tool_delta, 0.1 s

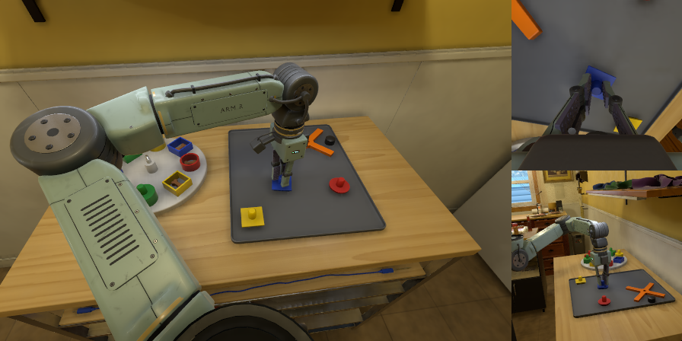R 71 440 410, 0 100 0, 34 0 -94, 17. Base. Head -7 45. Camera 1348, 0 71 70, 100 0 0

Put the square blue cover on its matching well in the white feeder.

R498498492500500500497 B500500500
